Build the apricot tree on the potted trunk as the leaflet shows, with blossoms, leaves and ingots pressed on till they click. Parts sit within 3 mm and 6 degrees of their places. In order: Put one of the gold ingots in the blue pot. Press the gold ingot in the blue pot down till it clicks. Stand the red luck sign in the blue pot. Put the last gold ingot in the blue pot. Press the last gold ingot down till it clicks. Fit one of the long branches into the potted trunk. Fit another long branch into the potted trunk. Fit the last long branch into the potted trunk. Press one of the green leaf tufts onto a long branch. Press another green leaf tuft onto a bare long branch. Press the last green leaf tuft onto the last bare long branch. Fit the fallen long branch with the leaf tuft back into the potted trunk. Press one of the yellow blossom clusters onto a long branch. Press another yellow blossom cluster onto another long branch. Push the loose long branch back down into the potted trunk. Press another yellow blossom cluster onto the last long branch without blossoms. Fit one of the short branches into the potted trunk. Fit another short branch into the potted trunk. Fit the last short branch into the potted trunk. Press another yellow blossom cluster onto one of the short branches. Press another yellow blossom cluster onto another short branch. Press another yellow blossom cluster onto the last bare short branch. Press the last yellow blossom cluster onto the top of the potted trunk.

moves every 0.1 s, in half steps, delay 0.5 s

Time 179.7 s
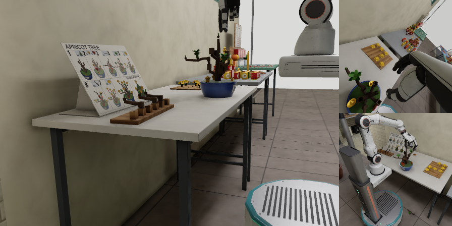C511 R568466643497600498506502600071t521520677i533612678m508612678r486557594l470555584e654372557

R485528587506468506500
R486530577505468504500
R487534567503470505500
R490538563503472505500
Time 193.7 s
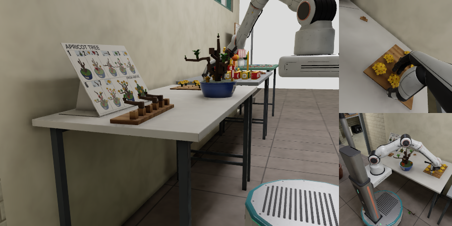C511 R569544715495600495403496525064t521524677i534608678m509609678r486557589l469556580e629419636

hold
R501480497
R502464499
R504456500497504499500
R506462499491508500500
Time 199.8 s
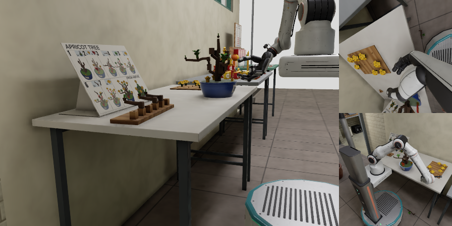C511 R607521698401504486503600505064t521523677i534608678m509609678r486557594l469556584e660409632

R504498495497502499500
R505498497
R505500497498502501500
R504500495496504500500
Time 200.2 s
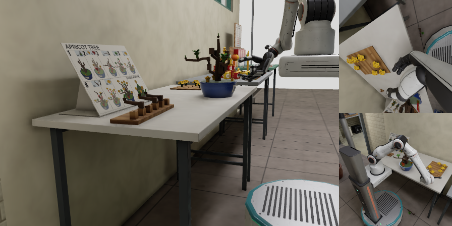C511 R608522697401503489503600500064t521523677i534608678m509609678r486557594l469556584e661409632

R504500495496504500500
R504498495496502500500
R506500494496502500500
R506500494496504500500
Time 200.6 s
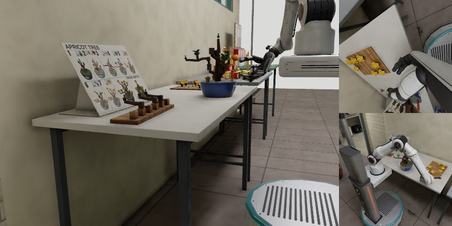C511 R609522697401503490503600499064t521523677i534608678m509609678r486557594l469556584e662409631

R508500493494506501500
R512500493494506501500
R514502492491506500500
R516502488489508501500
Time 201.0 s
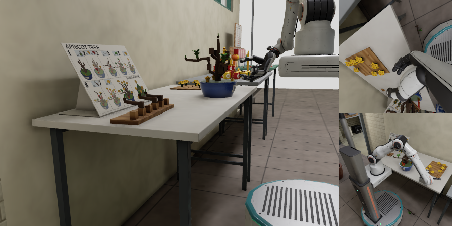C511 R610522696400502493503600495064t521523677i534608678m509609678r486557594l469556584e662408631

R522504485487510501500
R525506484485510502500
R527506483480512502500
R529506482478516501500
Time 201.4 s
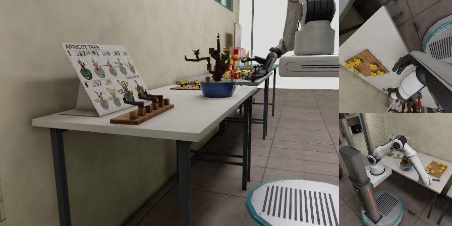C511 R613522695400501497502599490064t521523677i534608678m509609678r486557594l469556584e664408631

R529506482473520501500
R524504482471520502500
R523502485470520503500
R519502485469520502500
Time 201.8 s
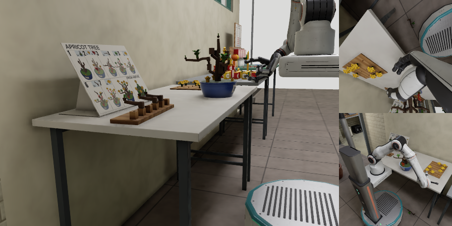C511 R619524692400501508499597475064t521523677i534608678m509609678r486557594l469556584e667408630

R515502487469520502500
R512500489470520503500
R510500490470520503500
R510500490467520503500
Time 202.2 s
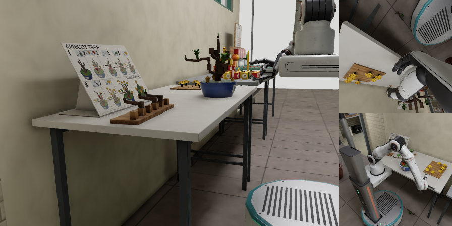C511 R624525690402502522492590457064t521523677i534608678m509609678r486557594l469556584e671407628

R510500490470518503500
R508498491470518503500
R507498492468518504500
R507498492467518503500
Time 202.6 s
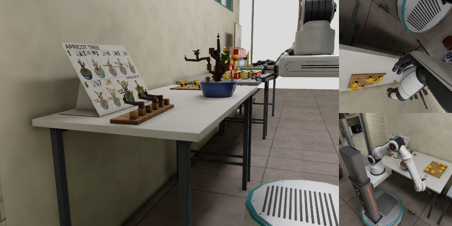C511 R628526688407508537482577439064t521523677i534608678m509609678r486557594l469556584e673406627

R507498492470518503500
R505496493470518503500
R504496495468518504500
R504496495468518504500
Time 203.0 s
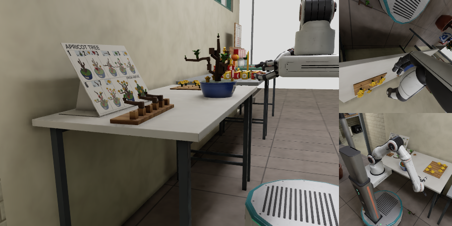C511 R631526687414517548469557424064t521523677i534608678m509609678r486557594l469556584e674406626

R506496494468518504500
R504496495468516504500
R503496496468516504500
R503496496468516504500
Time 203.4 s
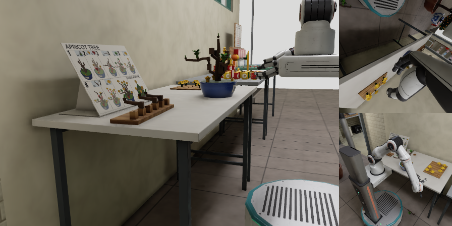C511 R632526686420527554458539418064t521523677i534608678m509609678r486557594l469556584e675405625

R503496496471516505500
R503498496475514505500
R503498496480510505500
R501496497485508502500
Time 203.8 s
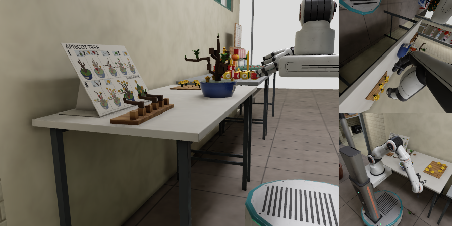C511 R634526685427539556445516418064t521523677i534608678m509609678r486557594l469556584e676405625

R501498497491504500500
hold
R500500500
hold
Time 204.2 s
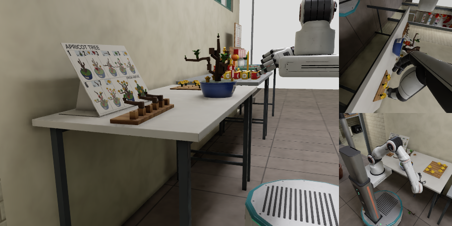C511 R635526685432548555437498423064t521523677i534608678m509609678r486557594l469556584e677406625

hold
hold
B499504500
B496516500
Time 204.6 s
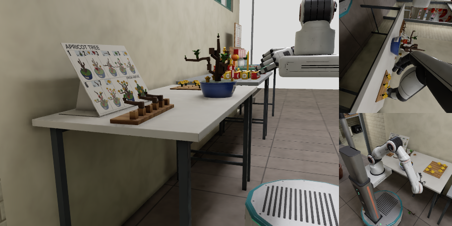C511 R635526685432550554435494424064t521523677i534608678m509609678r486557594l469556584e677406625

B493531500
B490543500
B488548499
B489545499
B492535500
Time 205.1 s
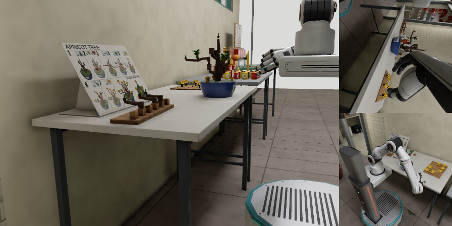C511 R635527684432550554435494424064t521523677i534608678m509609678r486557594l469556584e676406622

B495520500
hold
hold
hold
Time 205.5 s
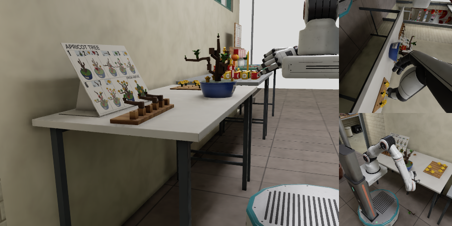C511 R631526662432550554435495424064t521523677i534608678m509609678r486557594l469556584e673406602

hold
hold
R499500498
R499506498e500508500
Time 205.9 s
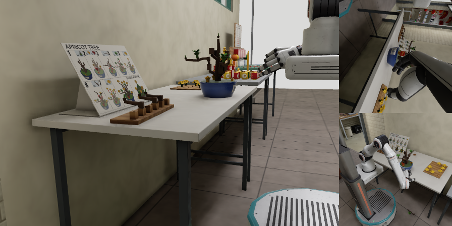C511 R631526657433550554435495424064t521523677i534608678m509609678r486557594l469556584e672406597

R499516498e500518500
R499524498e500526500
R499532498e500534500
R499542498e501542502
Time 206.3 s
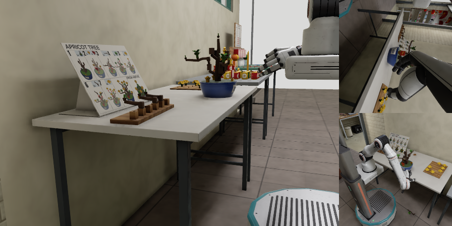C511 R631526657432550554435494424064t521523677i534608678m509609678r486557594l469556584e672406597

R499550498e502548503
R499548498e502548503
R499542498e500542500
R499538498e499540498
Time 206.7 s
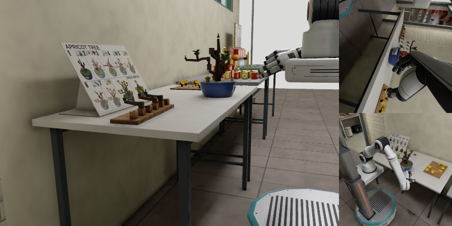C511 R631531657432550554435494424064t521523677i534608678m509609678r486557594l469556584e672411597

R499540498e500542500
R499540498e500540500
R500540500e500540500
R499538498e499540498
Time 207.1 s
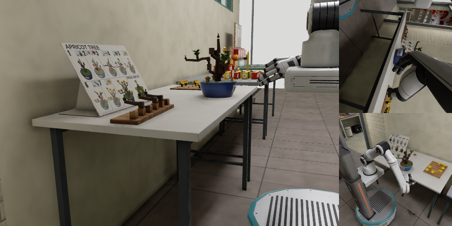C511 R631542657432550554435494424064t521523677i534608678m509609678r486557594l469556584e673422598

R499538498e499540498
R499540498e500542500
R500544500e501544502
R499540498e500542500
